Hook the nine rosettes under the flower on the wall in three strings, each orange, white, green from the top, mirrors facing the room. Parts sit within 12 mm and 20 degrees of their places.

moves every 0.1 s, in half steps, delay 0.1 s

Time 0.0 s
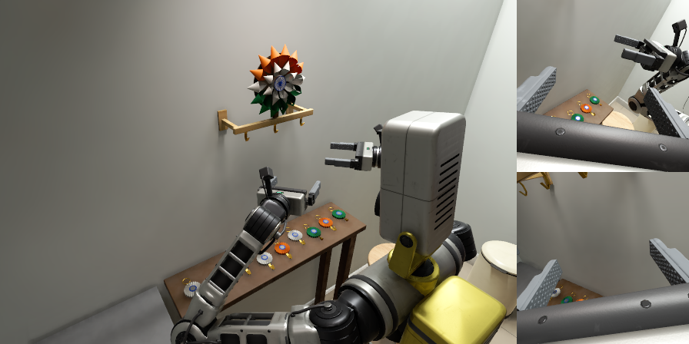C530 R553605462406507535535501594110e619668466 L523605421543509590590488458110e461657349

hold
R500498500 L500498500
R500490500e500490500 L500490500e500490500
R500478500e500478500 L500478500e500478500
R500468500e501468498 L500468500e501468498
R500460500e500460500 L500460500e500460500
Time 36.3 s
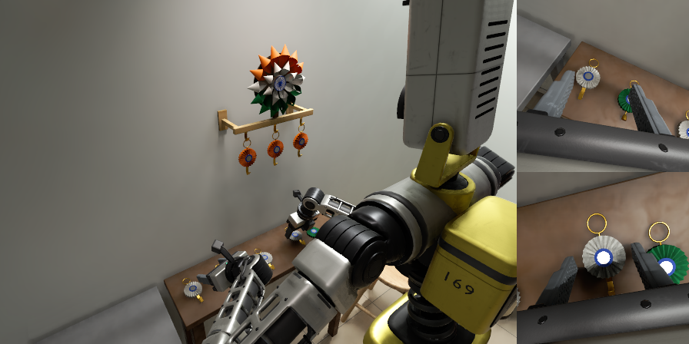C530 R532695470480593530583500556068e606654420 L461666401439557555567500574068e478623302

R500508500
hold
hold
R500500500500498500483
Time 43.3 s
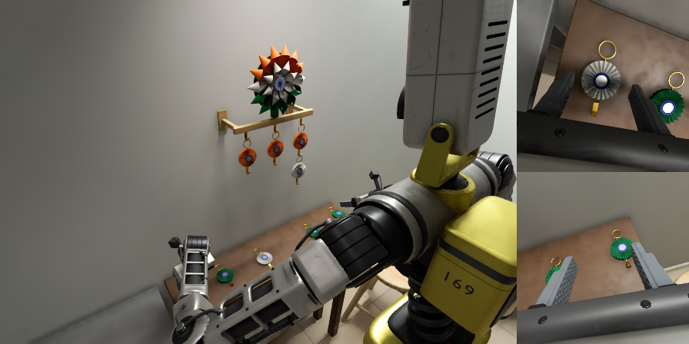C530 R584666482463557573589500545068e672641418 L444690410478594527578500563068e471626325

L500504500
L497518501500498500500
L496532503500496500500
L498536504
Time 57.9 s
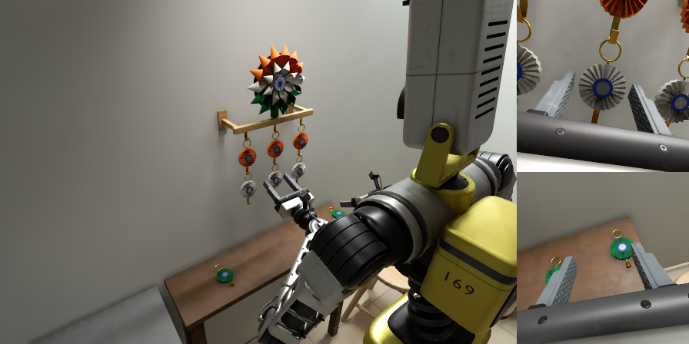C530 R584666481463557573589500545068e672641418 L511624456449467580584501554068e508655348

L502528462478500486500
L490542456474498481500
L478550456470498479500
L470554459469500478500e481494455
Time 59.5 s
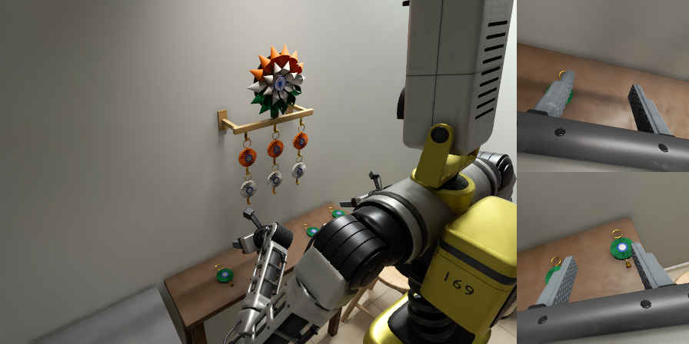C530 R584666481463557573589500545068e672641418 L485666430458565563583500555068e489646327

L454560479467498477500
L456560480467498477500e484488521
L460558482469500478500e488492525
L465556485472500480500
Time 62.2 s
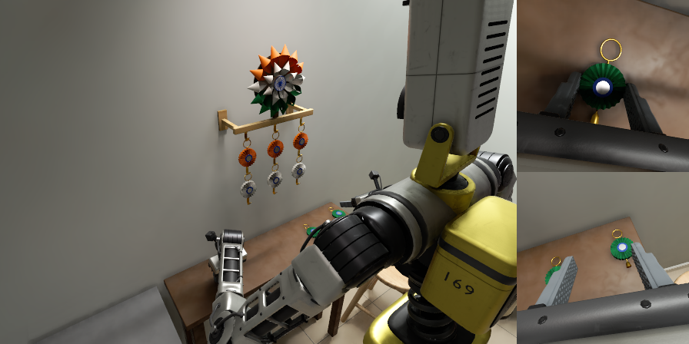C530 R584666481463557573589500545068e672641418 L468698423482595527583500556054e484643337

L506480501513500509500
L512468502522500514500
L519460503526500519500
L525456505530500521500e519508453
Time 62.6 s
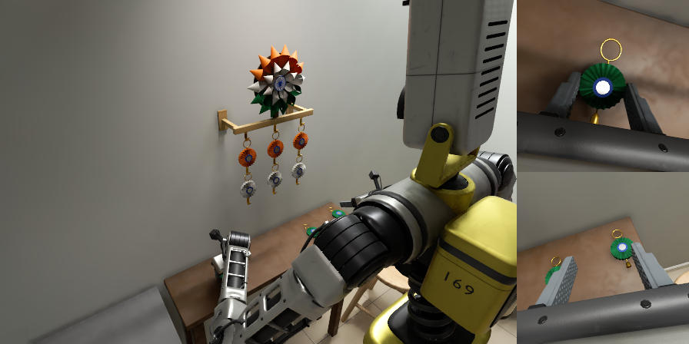C530 R584666481463557573589500545068e672641418 L470693424474589538583500556054e484643332

L528454507532502520500e525512454
L528454507534502521500e526512457
L528456507533500523500
L528456507533500523500
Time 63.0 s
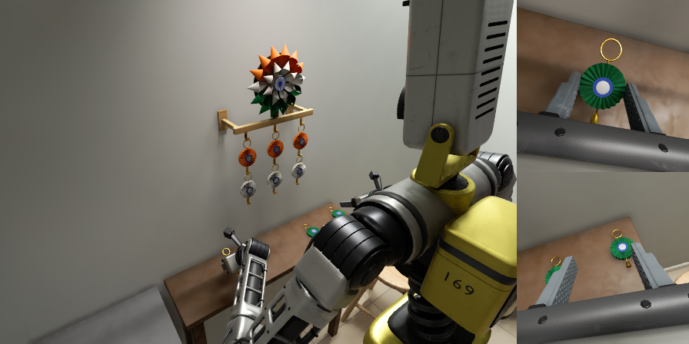C530 R584667481463557573589500545068e672641418 L477682425461570559583499556054e490645321

L527456508533500523500
L527454508533500523500
L527454508533500523500
L526454510533500523500
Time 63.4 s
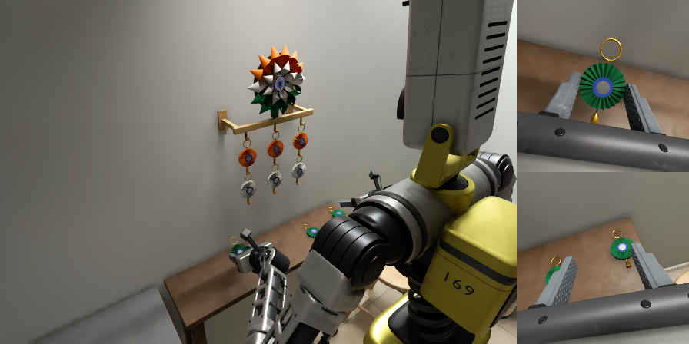C530 R584666481463557573589500545068e672641418 L482673426452550572583499555054e496648316

L527456513533500523500
L527454513533502523500
L525454514533502523500
L522454514533500523500
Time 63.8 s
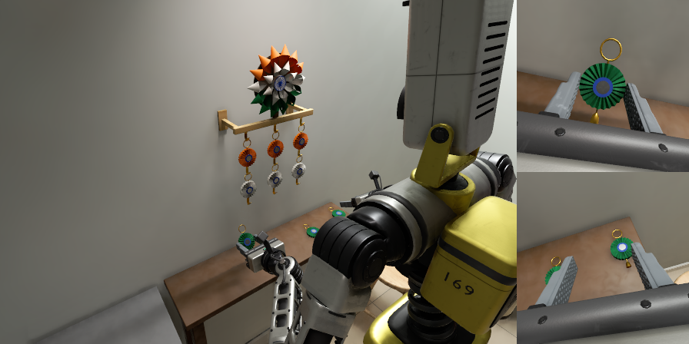C530 R584666481463557573589500545068e672641418 L488664429447523582584499555054e507652313

L521456516533500523500
L520454518533500523500
L516454520533500523500
L511456526531500522500
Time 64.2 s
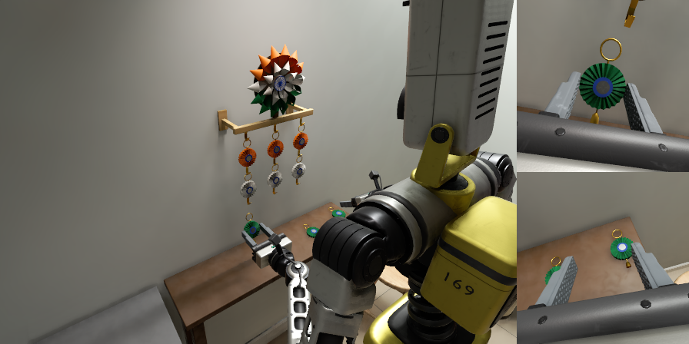C530 R584666481463557573589500545068e672641418 L492654432445494583584500555054e517655314

L502462529530502521500
L495470525523502517500
L493482521517500511500
L488492521511500506500
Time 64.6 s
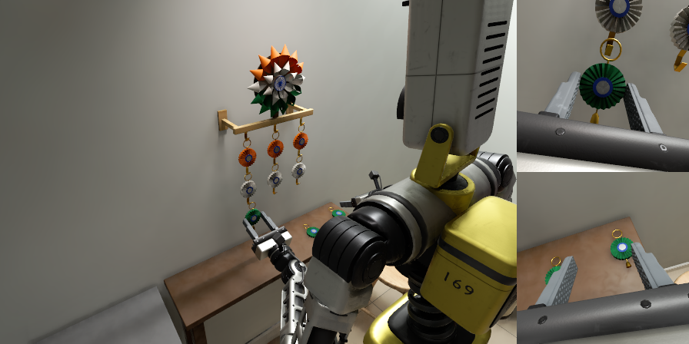C530 R584666481463557573589500545068e672641418 L492647438448471581584500554054e514657321

L485500524
L488510518
L492516510
L498520504
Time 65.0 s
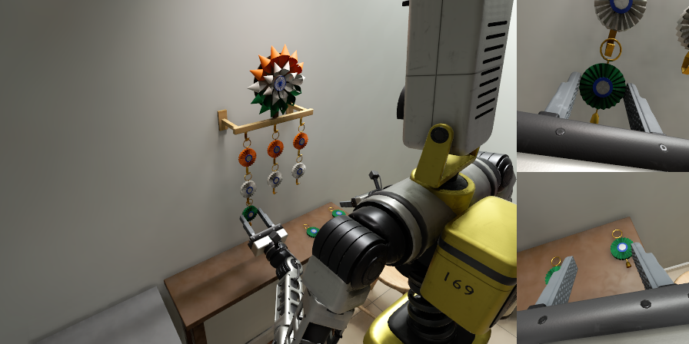C530 R584666481463557573589500545068e672641418 L490648442449467579584500554054e512657327

L500518500
L501510498
L501504498
hold
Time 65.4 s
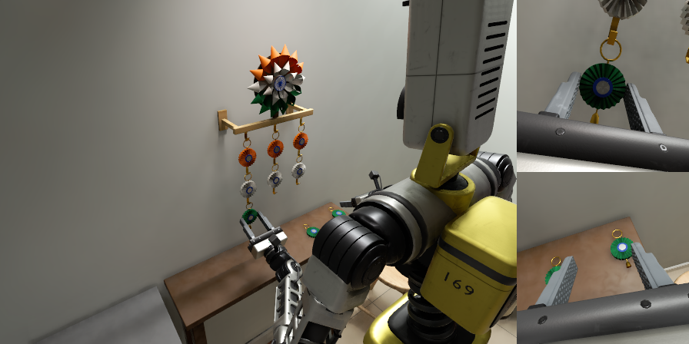C530 R584666481463557573589500545068e672641418 L490651442449467580584500554054e511657327

hold
L500500500500500500514
hold
hold
hold
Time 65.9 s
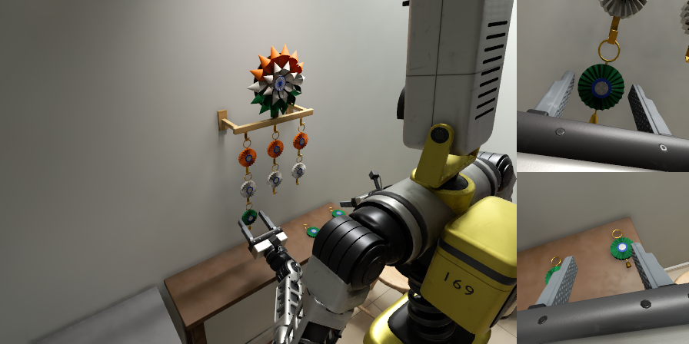C530 R584666481463557573589500545068e672641418 L490651442449467580584500554068e512657327

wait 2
R499510506495500497500 L504500489
R499520515488498493500 L508502473
R499530527481496489500 L504506455
R499536536475494484500 L495510443
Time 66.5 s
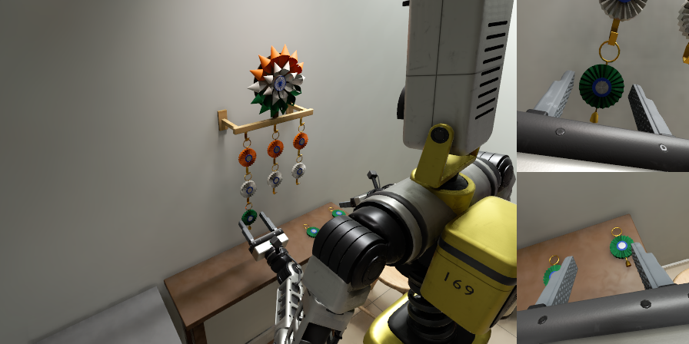C530 R584669483464561571589500546068e671640421 L491651439449468580584500554068e512657325

R497540542471494482500 L483514436
R496540544470494484500 L472514434
R496542544470494484500e458498548 L466514438
R497544542470494484500e453500545 L462516440
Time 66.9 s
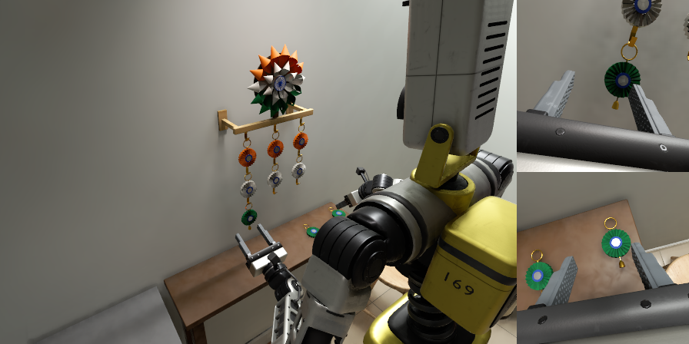C530 R583678493470580553587499550068e664638435 L487654425449468580584500554068e506651311

R498544538470494484500e450500541 L459518446
R498542533473494483500 L461516451
R498536524478494486500 L467514461
R499526513484496491500 L476510473
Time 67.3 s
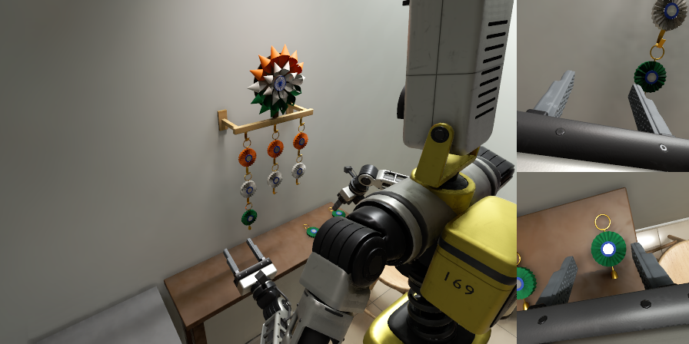C530 R583686500478591536585499553068e656638442 L479657414449468580584500554068e502646305

R500514504 L487506486
R500506500498500499500
R500500500
hold
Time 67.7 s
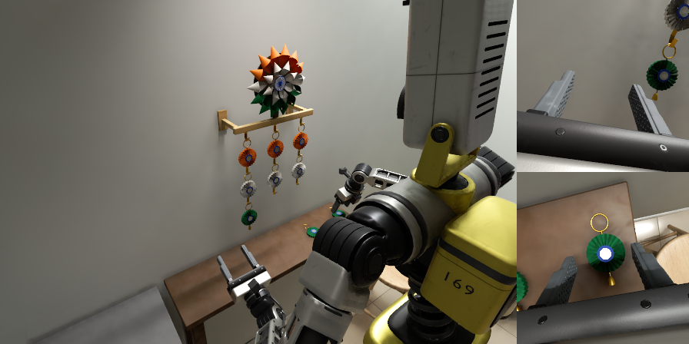C530 R582690501481594528584500555068e652638444 L476659411449467580584500554068e500643303

hold
hold
R501518503
R501534503500502500500
R501538503
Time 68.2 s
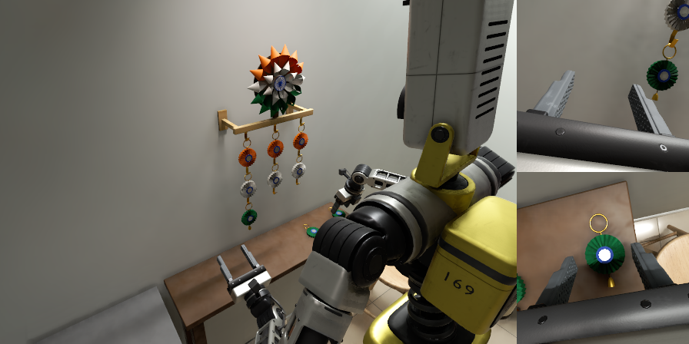C530 R583692502481594529584500555068e652638444 L476658411449467580584500554068e500643303

R499530502
R500520500
hold
R500502500
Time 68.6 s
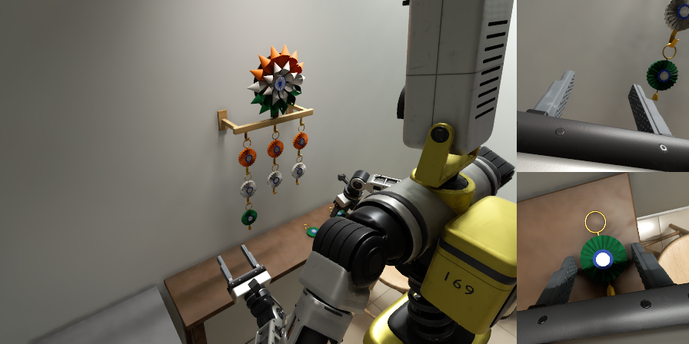C530 R583698502481594529584500554068e650640443 L476658411449467580584500554068e500643303

R500500500500500500483
hold
hold
hold
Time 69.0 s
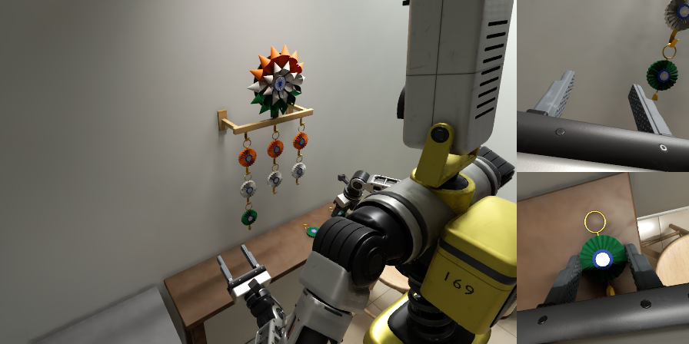C530 R583698502481594529584500554055e650640443 L476658411449467580584500554068e500643303

R500500500
R500500500500500500495
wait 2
R497488494507500504500
R490476485513500509500
R482466474520500513500
R474462465527500517500
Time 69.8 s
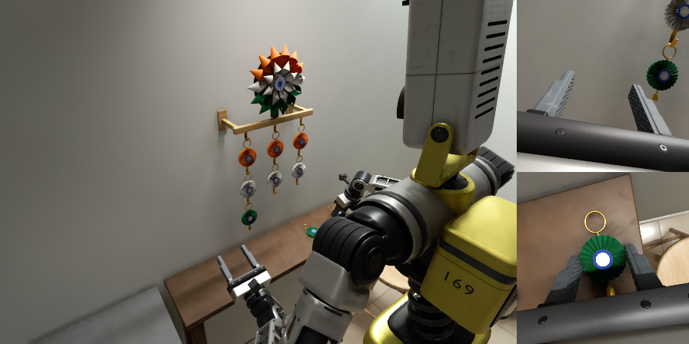C530 R582695501479592533584500554054e653640441 L476658411449467580584500554068e500643303

R466458458532500520500e530518455
R463456455531500522500e522522448
R463456455531500522500e516524447
R463456455533500523500e509526443
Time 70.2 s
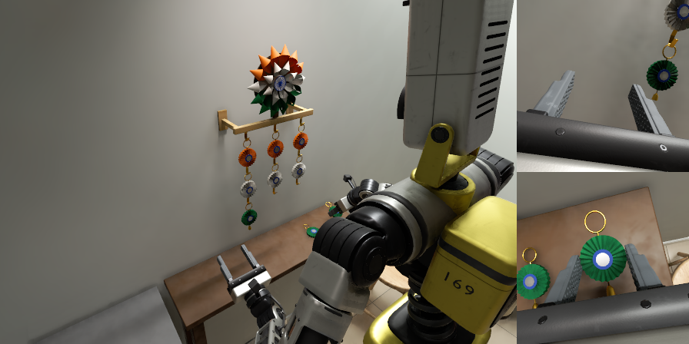C530 R575687492467579552584500554054e658643433 L476658411449467580584500554068e500644303

R462458454533500523500
R461456455534500521500
R459456454534500521500
R458456456534500521500
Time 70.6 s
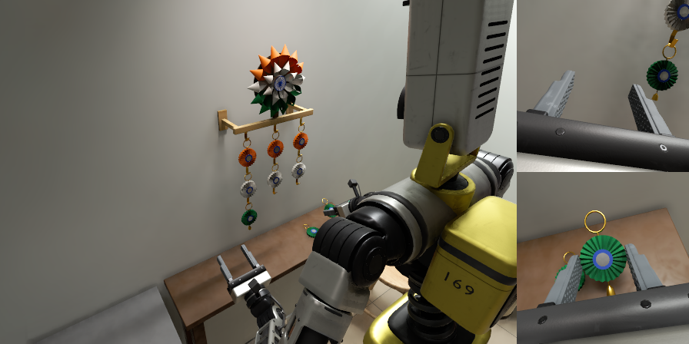C530 R566676481455555570584500554054e658651417 L476658411449467580584500554068e500644303

R460458457534500521500
R459458459534500521500
R458456461533500523500e464522421
R457456462533500523500
